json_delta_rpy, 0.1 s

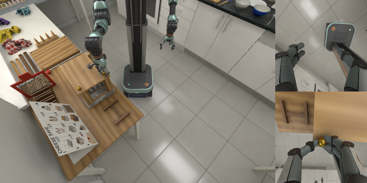R 581 -206 1042, 0 0 -100, -66 -75 0, 13, tips 0 -15 145, 12 14 145, -12 16 146. L 116 290 829, 0 0 -100, 1 -100 0, 90, tips 0 54 145, 12 -53 147, -12 -53 147. Base. Camera 1136 30 1734, -51 -2 -86, 0 100 -2

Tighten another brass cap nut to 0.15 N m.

{"right": {"position": {"x": 0.3, "y": -0.5, "z": 0.0}, "rotation": {"roll": 0.0, "pitch": 0.0, "yaw": -10.9}, "grip": 0.00, "thumb": {"thumb_x": 0.0, "thumb_y": -1.6, "thumb_z": 0.6}}}
